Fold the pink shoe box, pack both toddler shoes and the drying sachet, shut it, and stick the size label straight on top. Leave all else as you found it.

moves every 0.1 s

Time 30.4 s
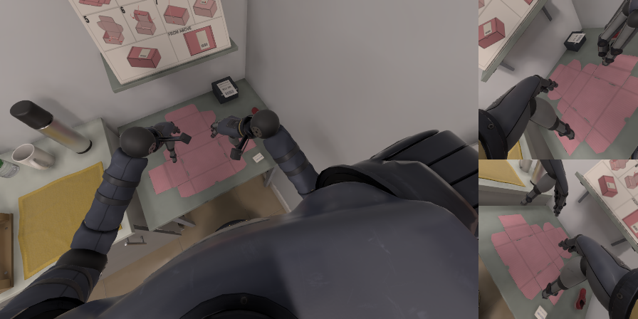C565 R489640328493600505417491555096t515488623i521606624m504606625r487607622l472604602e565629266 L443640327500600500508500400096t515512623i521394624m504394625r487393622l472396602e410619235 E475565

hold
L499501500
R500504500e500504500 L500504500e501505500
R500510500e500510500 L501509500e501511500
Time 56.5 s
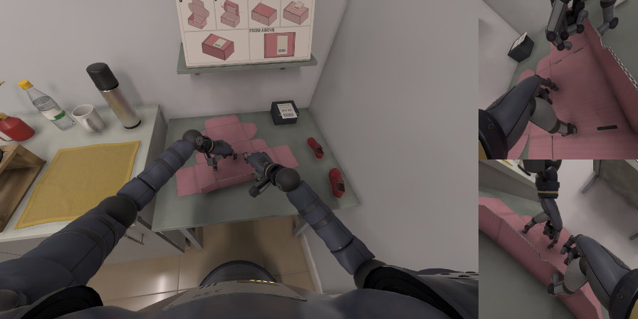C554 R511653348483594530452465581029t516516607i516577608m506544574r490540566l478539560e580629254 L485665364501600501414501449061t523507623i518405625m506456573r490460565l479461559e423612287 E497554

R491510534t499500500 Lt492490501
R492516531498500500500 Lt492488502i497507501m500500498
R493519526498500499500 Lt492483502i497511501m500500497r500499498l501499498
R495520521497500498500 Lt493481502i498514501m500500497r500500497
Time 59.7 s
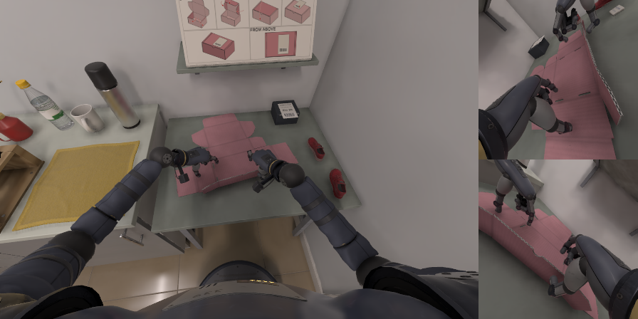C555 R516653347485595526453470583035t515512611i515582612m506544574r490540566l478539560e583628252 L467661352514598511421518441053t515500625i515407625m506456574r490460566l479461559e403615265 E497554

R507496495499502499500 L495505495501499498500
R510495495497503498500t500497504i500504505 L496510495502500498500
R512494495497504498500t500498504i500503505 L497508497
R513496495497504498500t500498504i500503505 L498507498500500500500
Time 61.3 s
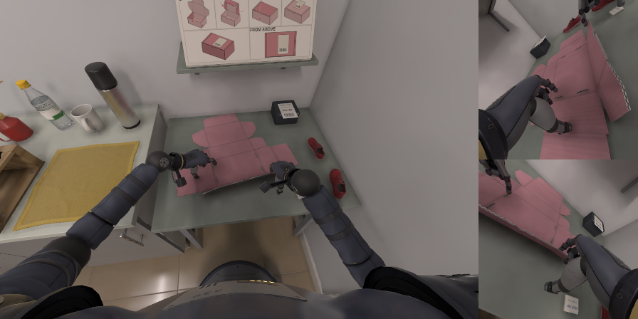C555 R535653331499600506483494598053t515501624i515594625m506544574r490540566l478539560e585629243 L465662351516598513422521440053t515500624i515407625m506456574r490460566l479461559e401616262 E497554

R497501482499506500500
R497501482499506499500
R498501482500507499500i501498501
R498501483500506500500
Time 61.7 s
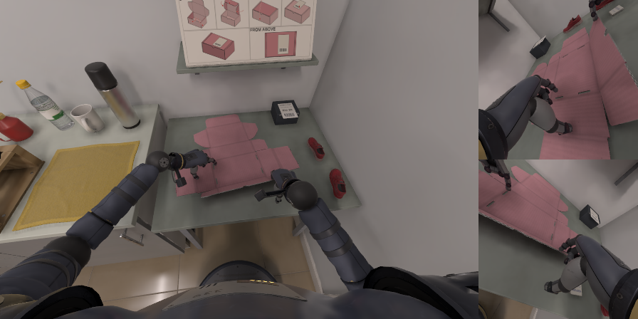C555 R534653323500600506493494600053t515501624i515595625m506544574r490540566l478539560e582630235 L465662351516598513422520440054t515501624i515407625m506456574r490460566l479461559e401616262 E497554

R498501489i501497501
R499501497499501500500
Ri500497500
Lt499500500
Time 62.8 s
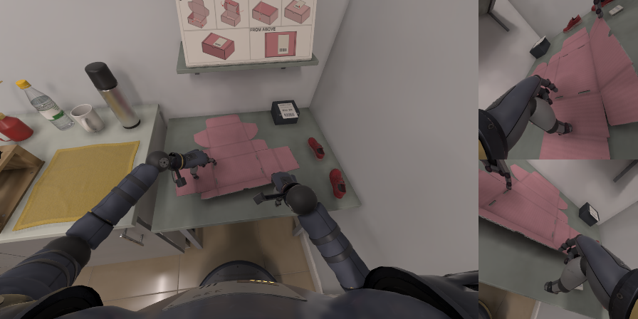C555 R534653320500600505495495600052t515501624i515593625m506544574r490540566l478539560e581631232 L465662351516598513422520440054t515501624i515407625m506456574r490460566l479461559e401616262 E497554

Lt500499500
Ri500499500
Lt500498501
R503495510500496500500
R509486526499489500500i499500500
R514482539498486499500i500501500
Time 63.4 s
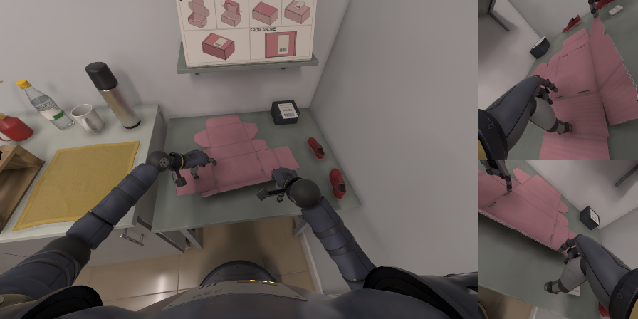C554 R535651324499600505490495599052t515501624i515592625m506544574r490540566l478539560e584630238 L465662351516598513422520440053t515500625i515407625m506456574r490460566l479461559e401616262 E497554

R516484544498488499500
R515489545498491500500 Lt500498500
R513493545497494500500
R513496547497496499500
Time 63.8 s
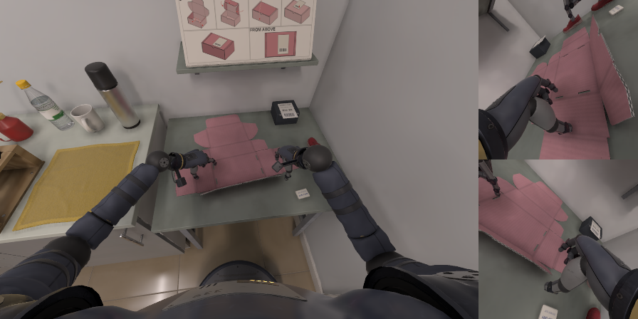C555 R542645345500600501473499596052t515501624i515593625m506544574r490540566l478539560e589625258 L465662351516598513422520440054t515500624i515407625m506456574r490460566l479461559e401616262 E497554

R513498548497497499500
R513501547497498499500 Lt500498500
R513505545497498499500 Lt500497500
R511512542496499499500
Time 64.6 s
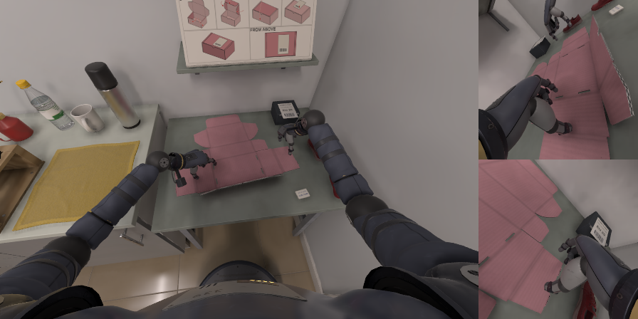C555 R552656379504599487469514594052t515501624i515593625m506544574r490540566l478539560e580613287 L465662350516598512422520440054t515500624i515407625m506456574r490460566l479461559e401616262 E497554

R503526504
R501519498 Lt500496501
R501509497
R501502495
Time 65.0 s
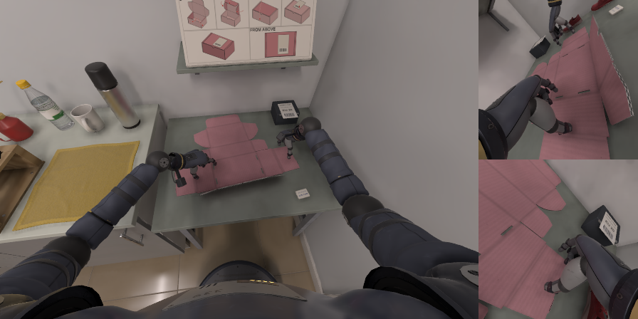C555 R553663379504599487469514594052t515501624i515593625m506544574r490540566l478539560e579614286 L465662351516598512422520440053t515500624i515407625m506456574r490460566l479461559e401616262 E497554

R503501490500502500500
R504501487499504500500
R504501487500504500500
R504501487500503500500
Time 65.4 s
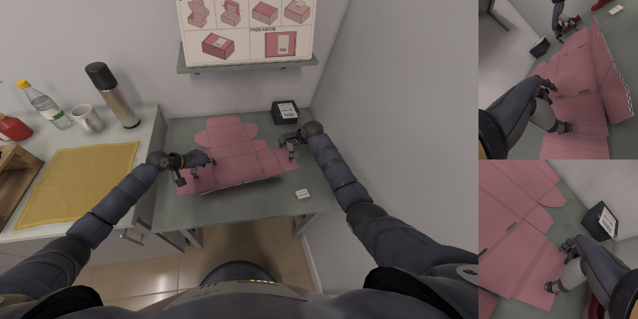C555 R554663374504599487473513595053t515501624i515594625m506544574r490540566l478539560e582617281 L465662350516598512422520440053t515500625i515407625m506456574r490460566l479461559e401616262 E497554

R504501486499503500500
R504500486499503500500
R504500486500503500500
R503501486500504500500 Lt499499500
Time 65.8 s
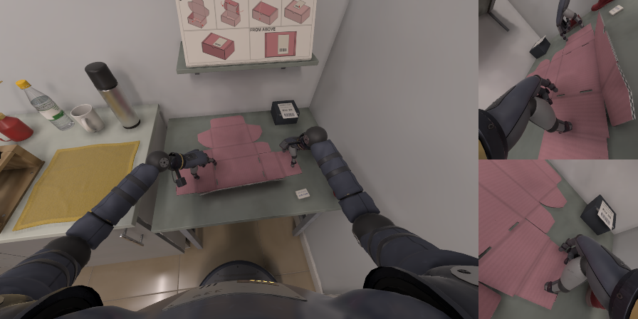C555 R556663367503599487477513597053t515501624i515593625m506544574r490540566l478539560e585619275 L465662350516598512422520440051t516498625i515407625m506456574r490460566l479461559e401616262 E497554

R503501487499504500500
R503501491
R501501496500501500500 Lt499500500
hold
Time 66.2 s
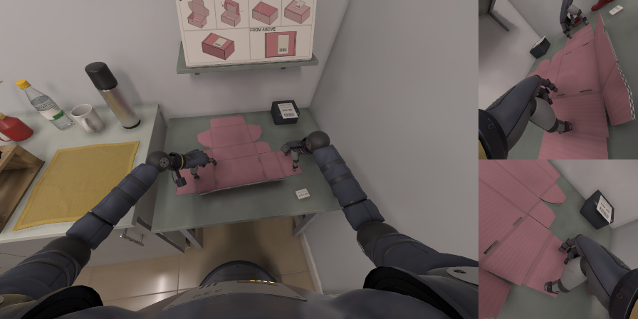C555 R557663363502599487481513597053t515501624i515593625m506544574r490540566l478539560e587621271 L465662351516598513422520440051t516498625i515407625m506456574r490460566l479461559e401616262 E497554

R500501501
Lt499501500
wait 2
R500497507499496500500 Lt498501500
R500493514499492500500 Lt498502500
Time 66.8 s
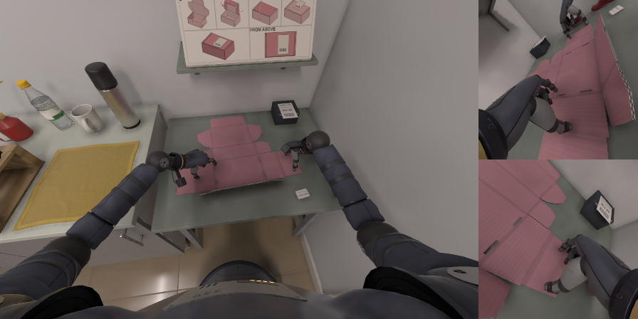C555 R557663364503599487479514597052t515501624i515593625m506544574r490540566l478539560e587620272 L465662351516598513422520440052t515498625i515407625m506456574r490460566l479461559e401616262 E497554

R498495521
R495500524
R495506517
R498510506 Lt498502499
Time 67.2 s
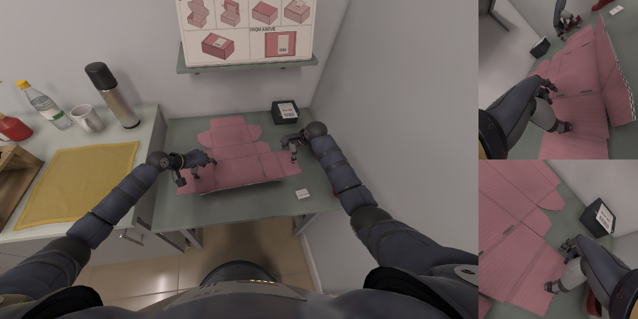C555 R556663372503599486474514596052t515501624i515593625m506544574r490540566l478539560e583617280 L465662350516598513423520440052t515499625i515407625m506456574r490460566l479461559e401616262 E497554

R501507496501501499500
R502502491501502500500
R503501488500502500500
R503501488500503500500 Lt498502500
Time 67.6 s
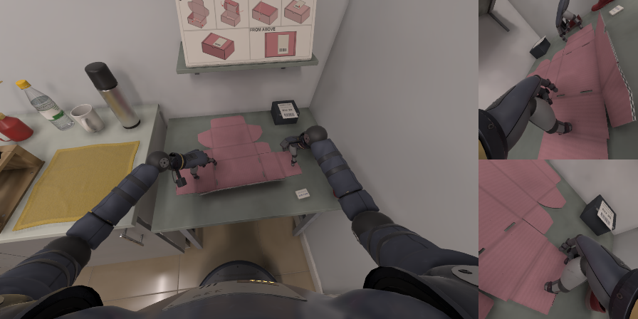C555 R557664369503599487477513596053t515501624i515595625m506544574r490540566l478539560e585618277 L465662351516598513422520440053t515499624i515407625m506456574r490460566l479461559e401616262 E497554

R502502488499503500500 Lt498502500
R502502488499502500500
R503502488499503500500
R503502489i500497500
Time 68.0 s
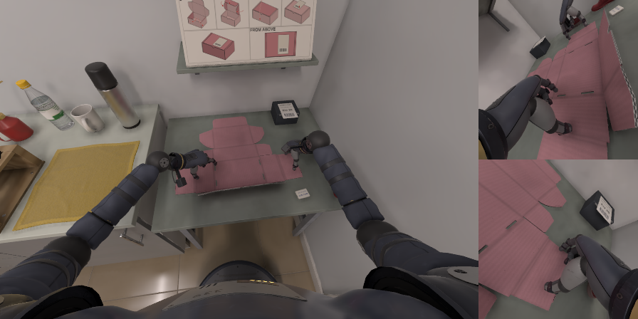C555 R558664364502599487481513597054t515501624i515596625m506544574r490540566l478539560e587620271 L465662351516598513422520440054t514501624i515407625m506456574r490460566l479461559e401616262 E497554

R502502494499501499500i500496501
R501502498i500496501
hold
R500502500i500495501 Lt499500500
hold
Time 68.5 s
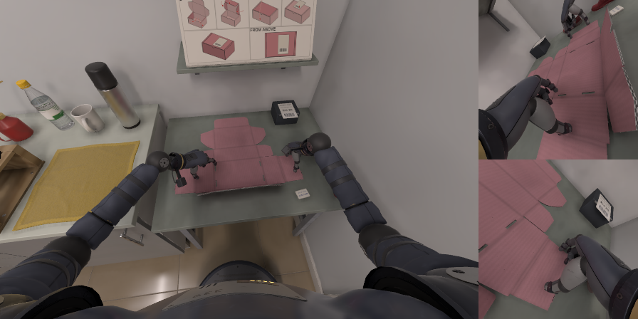C555 R558664362503599487482513597053t515501624i515595625m506544574r490540566l478539560e587621270 L465662351516598513422520440054t514501624i515407625m506456574r490460566l479461559e401616262 E497554

Ri500494500 Lt500500501
R500500500 L502504501500500500500
R499489500 L513496507498499502500t500499500
R497476498 L527489514495497505500
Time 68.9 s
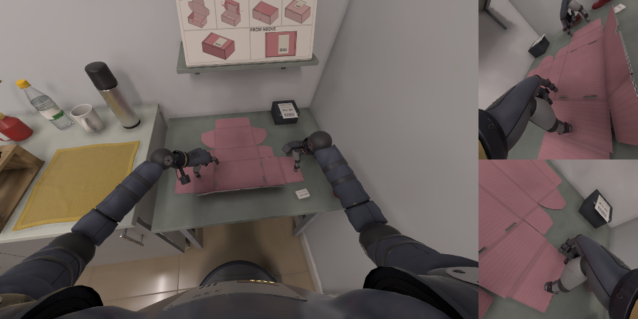C555 R558660361503599487482514597051t515501624i515590625m506544574r490540566l478539560e588621270 L469661352513599510423516439054t514500625i515407625m506456574r490460566l479461559e403616264 E497554

R494467490501500501500i500502500 L540490522493495509500
R491465479504500502500i500503500 L544500523491495511500t501500500
R489472470508501504500i500503500 L530512515494496508500
R486480465512500507500 L511521505
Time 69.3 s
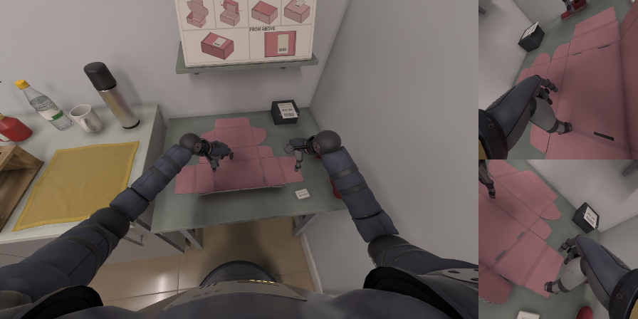C555 R553647351498600496482504598052t515501624i515593625m506544574r490540566l478539560e591622263 L482664359500600500426500433053t515500624i515407625m506456574r490460566l479461559e418615278 E497554

R482485462515500508500 L500523499
R482488462515501507500 L498520499
R484497466515501507500 L497522497
R486507472515502507500 Lt500497501
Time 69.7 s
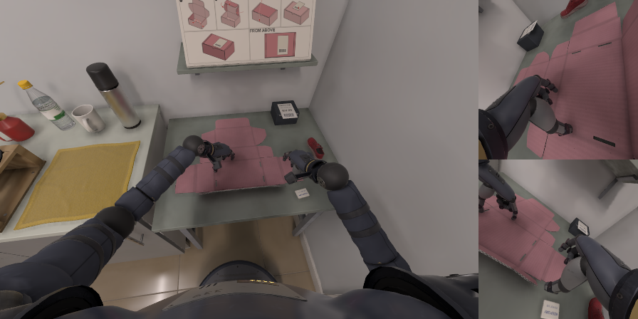C554 R546643338487597520484478596052t515501624i515593625m506544574r490540566l478539560e593626242 L484665362500600501426501433056t515503624i515407625m506456574r490460566l479461559e421615281 E497554

R488519478514503506500 Lt500496501
R490528484512502504500 L495522497t500495501
R494533495509501502500 Lt500494501
R496534507505501501500 Lt500494501i500498500
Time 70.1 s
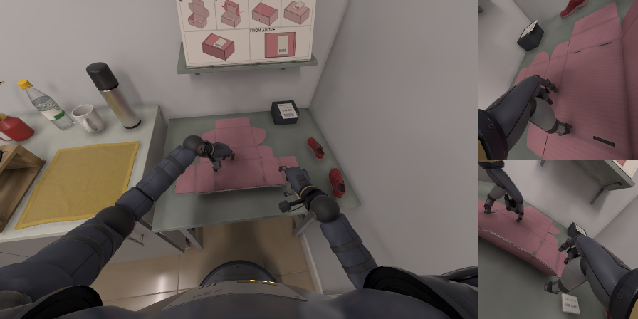C554 R542655332483592536488462592052t515501624i515593625m506544574r490540566l478539560e586627221 L484665362500600501426501433056t515502624i515407625m506456574r490460566l479461559e422615281 E497554

R497524518502500501500 Lt500493501
R497512526
R497506529 Lt500492501
R497504529499500501500
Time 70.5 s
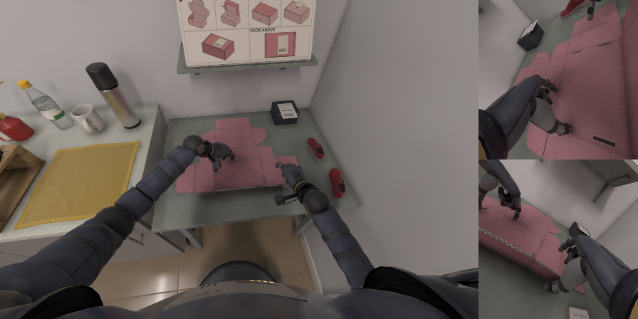C554 R541659342482591537489460591052t515500624i515593625m506544574r490540566l478539560e584629228 L484665362500600501426501433056t515502624i515407625m506456574r490460566l479461559e421615281 E497554

R497502527499499502500 Lt500491501
R496501524499499502500
R494500521499499502500 Lt500491501
R492499519499499503500 Lt500490501
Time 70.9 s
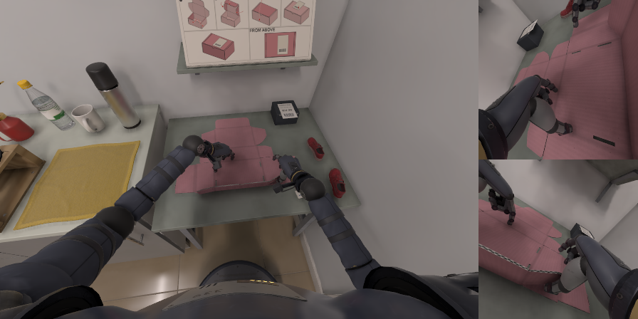C554 R539659351479591536488461591054t515499624i515593625m506544574r490540566l478539560e584630238 L484665362500600501426501433055t515502624i515407625m506456574r490460566l479461559e421615281 E497554

R490499517499499502500
R489499516498499501500 Lt501490501
R492500512t500503501 Lt501489501i501499501
hold
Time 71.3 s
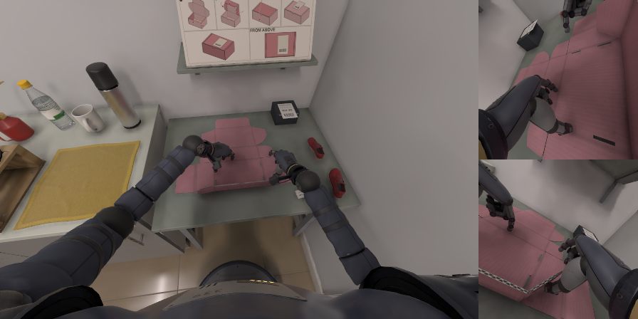C554 R535658355477591534488462592054t514499624i515593625m506544574r490540566l478539560e582630244 L484665362500600501426501433055t515501624i515406626m506456574r490460566l479461559e421615281 E497554

hold
Lt500489501
Rt502503500
Rt502503500 Lt500488501
R500503504 Li500500499
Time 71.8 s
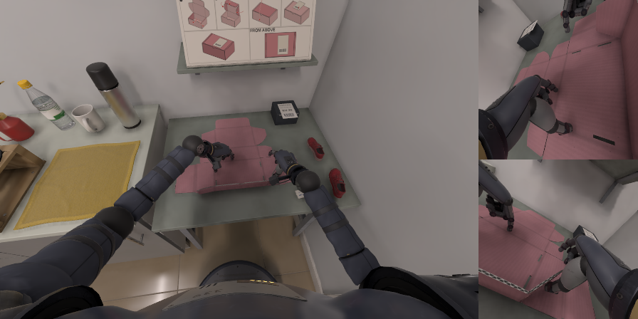C554 R535658355477591534488462592053t515500624i515593625m506544574r490540566l478539560e582630244 L483665362500600501426501433055t515501624i515406626m506456574r490460566l479461559e421615281 E497554

R500503506
R500503506
Lt500487502
hold
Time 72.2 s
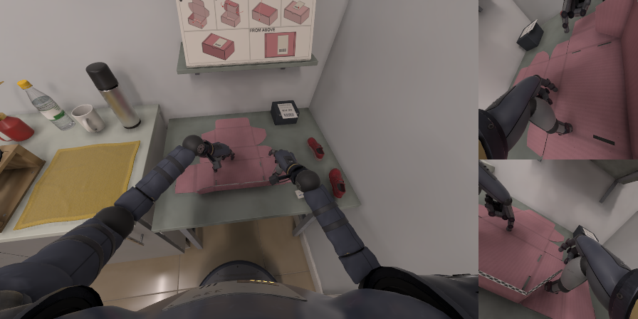C554 R535658356477591534488462592052t515501624i515593625m506544574r490540566l478539560e582630245 L483665362500600501426500433055t515501624i515406625m506456574r490460566l479461559e421615281 E497554

hold
R489502506496501500500 Lt500486501
R479502508492501500500 Li500501501
R475502508490501500500
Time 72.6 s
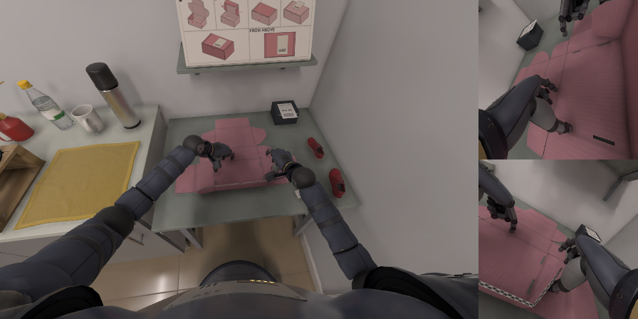C554 R531658357477593530489467594051t514502624i515593625m506544574r490540566l478539560e578631248 L483665362500600501426500433055t515501625i515406625m506456574r490460566l479461559e421615281 E497554

R475503505489501499500t502500500
R475506500489501498500
R476508494489501496500t503499500e488500513 Lt500485500
R478508491490501495500e496498514
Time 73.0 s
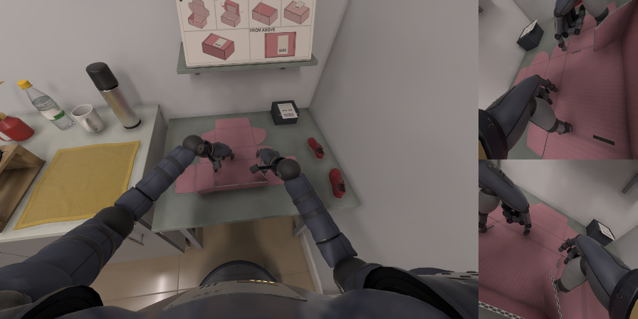C554 R521660355480597515489483598051t515502624i515593625m506544574r490540566l478539560e570632255 L483665362500600501426500433054t515501624i515406626m506456574r490460566l479461559e421615281 E497554

R481509490491501494500e499497513
R484509490492500494500t502498500e500497511 L497522498i500502500
R488508491493500495500e497499507
R494506495
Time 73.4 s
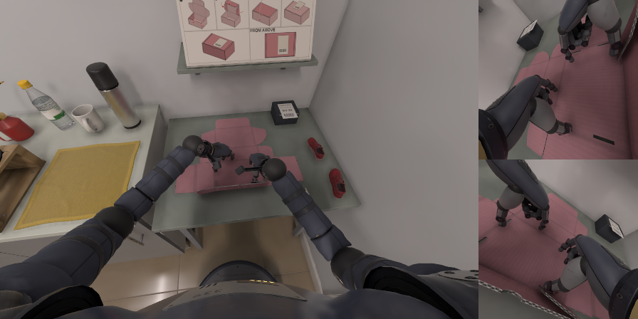C554 R514663349489599504489495599051t516502625i515593625m506544574r490540566l478539560e569631259 L483665361500600501426500433055t515501624i515406625m506456574r490460566l479461559e421615281 E497554

Rt500497500 Lt500484501i500503500
hold
R499503502t501494500
Lt500483501
Rt501493499 Li500504501
R499503504499499500500t501492499
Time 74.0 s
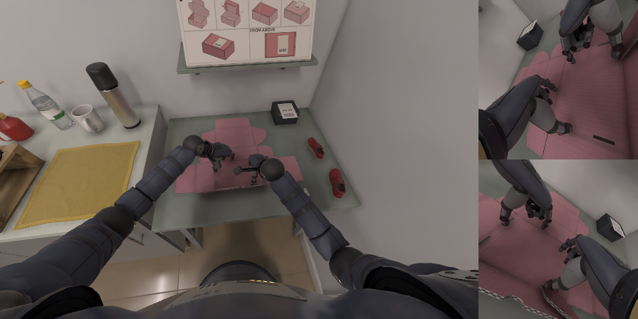C554 R513663348489599503489496599049t515504625i515593625m506544574r490540566l478539560e569631259 L483665361500600501426500433055t515501624i515406625m506456574r490460566l479461559e421615281 E497554

R497502512499493499500t501491498
R496500521499486498500 Lt500482501
R495498526498483497500t500495499 Li500505501
R495497525498482498500
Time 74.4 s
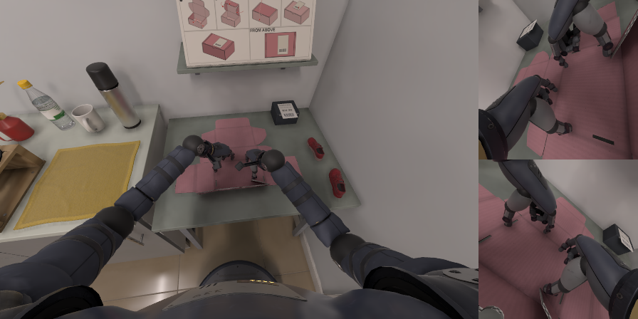C554 R512662354492600500472498596057t516496624i515593625m506544574r490540566l478539560e571627269 L484665361500600501426500433055t515501624i515406625m506456574r490460566l479461559e421615281 E497554

R497499521499482498500t500501500 Li501505501
R500501516500483498500t500504501 Lt500482502i501505501
R501502511501483499500t500505501 Lt500481502
R502503508501483499500 Li501506501
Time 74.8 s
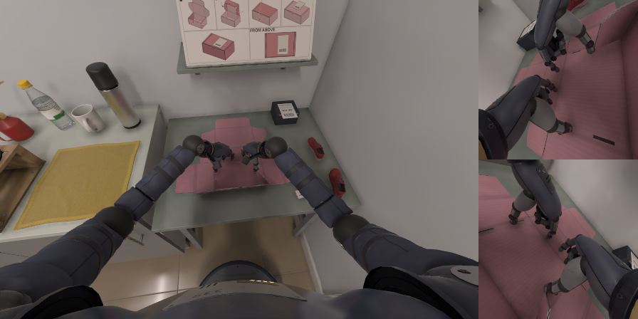C554 R511661360495600498450499586055t515497624i515593625m506544574r490540566l478539560e574622278 L484665361500600501426500433055t515501624i515406625m506456574r490460566l479461559e421615281 E497554

R503504507501483499500
R503504507501483499500
R502504506501483499500 Lt500481500
R502504506500483499500
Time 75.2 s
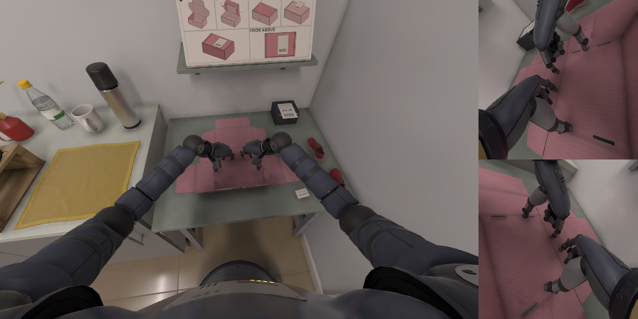C554 R513662362498600499429499570053t515500625i515593625m506544574r490540566l478539560e578618283 L484665361500600501426500433054t515501625i515406625m506456574r490460566l479461559e421615281 E497554

R503505507500483499500
R502506507501484499500 L497518498
R501511505500489499500 L497500497
R500516504500494499500 L497478496i501507501
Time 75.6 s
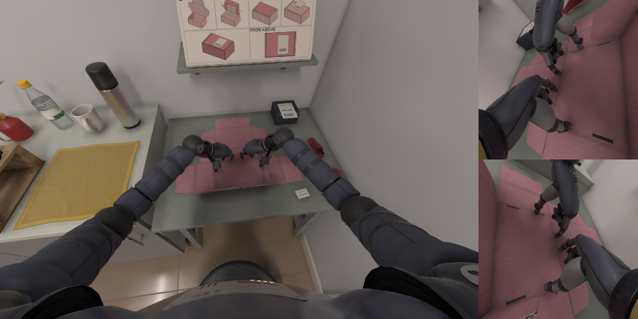C554 R514664363500600500413500550053t515500625i515593625m506544574r490540566l478539560e578615286 L483664360499600500426499433043t515491625i515408626m506456574r490460566l479461559e420615280 E497554

R500518501500498500500 L498461496501499498500t501495500i500503500
R502521498t499502500i499503500 L496458492501497498500t500512500i499497500
R503522498 L493471487501492497500t500515499i499495499
Rt499504501i500505500 L489485485501487495500t500512499
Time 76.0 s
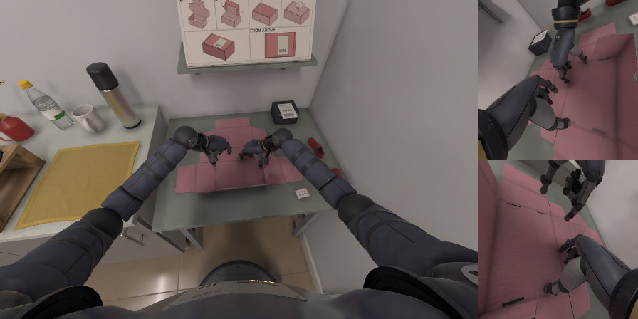C554 R513665365499600502412499548054t515497624i515590626m506544574r490540566l478539560e577615289 L481648357502600502430503428046t515493625i515408626m506456574r490460566l479461559e415615279 E497554

Rt499505501 L487492482501484494500t500506499
Ri500506499 L487493481501483495500t500503500
Rt498506500i499507499 L487493480500482495500
Rt498507500i499508499 L487493481500482494500
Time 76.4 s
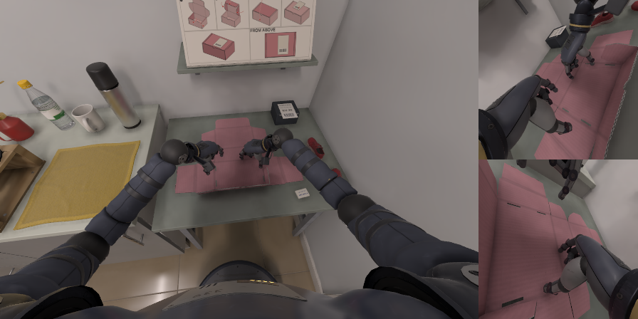C554 R513665365499600501412499548054t516497624i515590626m506544574r490540566l478539560e577615288 L476644347510599506452510413053t515500624i515407625m506456574r490460566l479461559e409620265 E497554

R503523498 L487494481501483494500
Rt499507501i500508499 L487495482501484495500
Rt498507501 L492498491500490498500
L498501500
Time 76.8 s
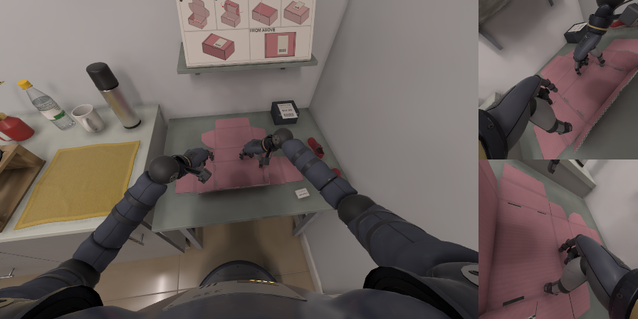C554 R513665365499600501412499548054t515498624i515592626m506544574r490540566l478539560e577615289 L471640339515598511473515405053t515500624i515407625m506456574r490460566l479461559e407623254 E497554

Rt498508501i500508498 L501502504499500500500
hold
Rt498510501i500501499
Ri500499500
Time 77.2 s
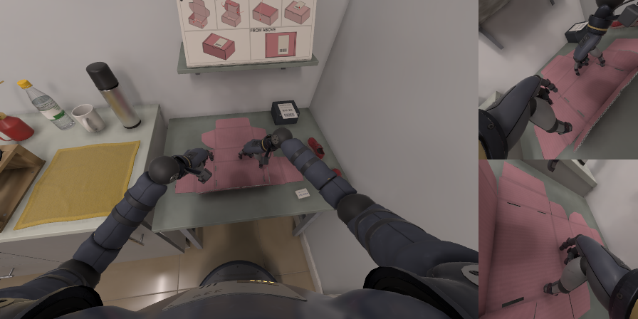C554 R513666364501600501412500548058t515497624i515598624m506544574r490540566l478539560e576614288 L471640338516598511473515405053t515500624i515407625m506456574r490460566l479461559e407623253 E497554

Rt498511501i500498501 L501503505
Rt498512502 L501504507
Ri501496502 L501504506
Rt499513501
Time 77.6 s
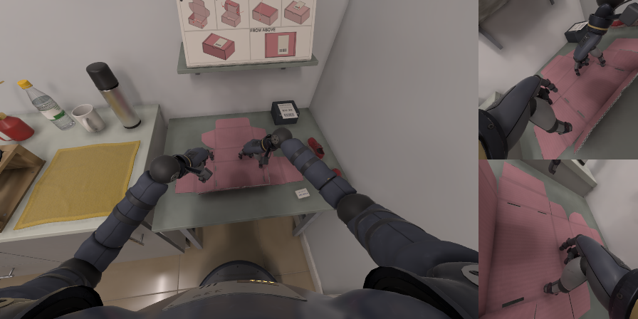C554 R513665364501600501412500548058t515497624i514597625m506544574r490540566l478539560e576614289 L471641339515598511473514405053t515500624i515407625m506456574r490460566l479461559e408623254 E497554

Rt499509501i501496501 L501503504
R504522498t500511501i501490501m500500499r500500499l501500499
Rt500517501i501482501m500500497r500500497l501500497
Rt500522501i501477501 L497503496501497500500
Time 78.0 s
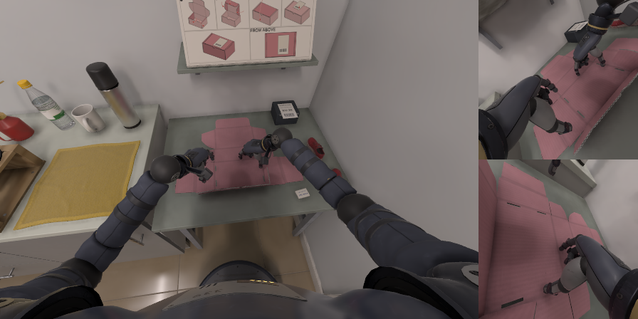C554 R513665365500600501412499548058t515496624i515596625m506544573r490540565l479539558e576614288 L471641339515598511473514405053t515500624i515407625m506456574r490460566l479461559e408623253 E497554

Rt500521501i501480501m500500497r500500497l501500497 L493504483503491500500
Rt500520501i501482501m500500497r500500497 L489506475505487499500
Rt500518501i501485501m500500497r500500497l500500498 L488507474506486499500
Rt500516501i501488501m500500497r500500497l500500498 L489513478507487500500
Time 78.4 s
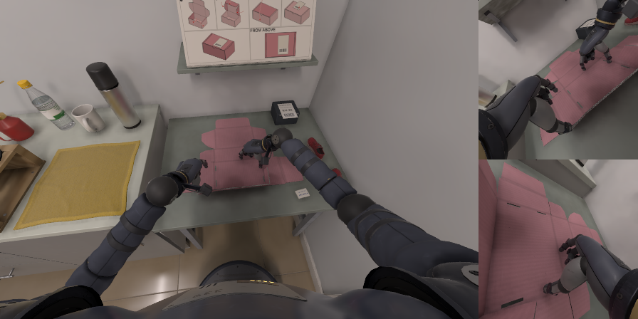C554 R513665365500600501412499548057t516496624i514593625m506544570r490540562l479539556e576614288 L468642330515597519487521403053t515500624i515407625m506456574r490460566l479461559e408626237 E497554

Rt500513501i501491501m500500497r500500497l500500498 L492523486508487500500
Rt500510501i501493501m500500497l500501498 L494533492510488500500
Rt500509501i501495501m500501498r500501499 L496540496511489500500
Rt499507501i500496501m500501500r499502500l500501500 L497534505508493501500
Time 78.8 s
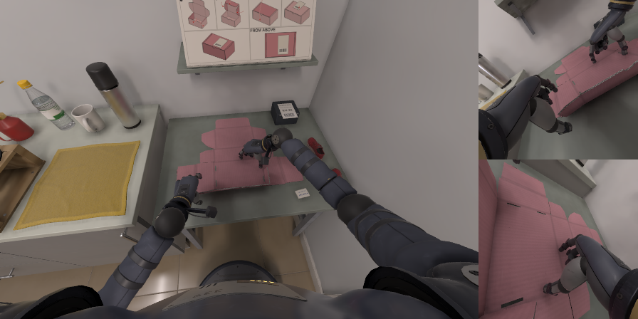C554 R513665365500600501412499548057t516496624i515593625m506544566r491540558l479540553e576614288 L464655324510592537508536407053t515500624i515407625m506456574r490460566l479461559e417628217 E497554

Rm500500502r499501502l500500502 L497519518504497501500
Rt500506501i501497500m500499503 L496509528501499499500
Rt500508501i501495500r500500502l500499502 L496506531
Rt500510501i501494501 L497504529499501499500e495502526
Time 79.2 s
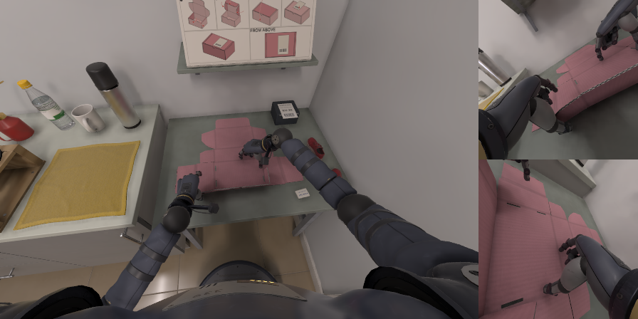C554 R513665365500600501412499548057t516496624i515593625m506544568r490541561l478540555e577614288 L462660333509591541510540409053t515500624i515407625m506456574r490460566l479461559e420630221 E497554

Rt499509501i500496501l501500500 L498502525500501498500e494501523
Rt499508501 L500501522500501498500
Rt499507501i500497501m500500501l501500500 L502500521499501498500
Rr500500501l500500501 L505500521499501498500
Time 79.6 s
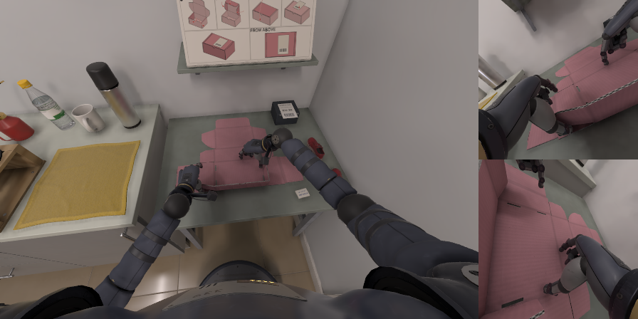C554 R513665365500600501412499548057t515496624i514593625m506543569r490541561l479540555e577614288 L462660342512591540510539409056t514503624i515407625m506456574r490460566l479461559e418631231 E497554

Rm500500502 L508499521499501498500t501496500
Rt500510501i501495500m500500501 L507499516
Rt500513501i501491500m500500498r500500498l500500499 L503501509499500499500t501496500
Rt500514502i501490501m500500497l500501498 L501501504t501496501
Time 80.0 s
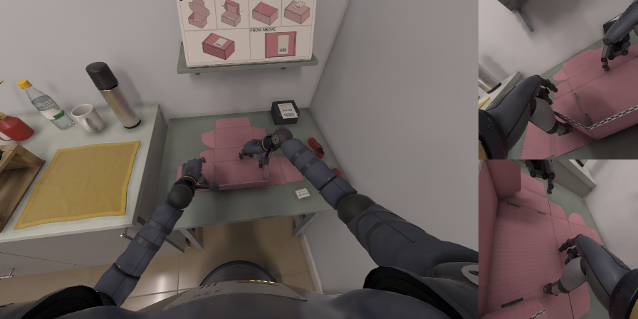C554 R513665365500600501412499548057t516496624i514593625m506543570r490541562l478540556e576614288 L464659347515591539510538408054t514501624i515407625m506456574r490460566l479461559e420631236 E497554

Rt500512501i501492501m500500497r500500497
Rt500510501i501494501m500501498r500501498l501501498
Rt500509501i501496501r500501499l501500499
Rt500507501i501497501m500500501r500500501l501499501 L505502507498500500500
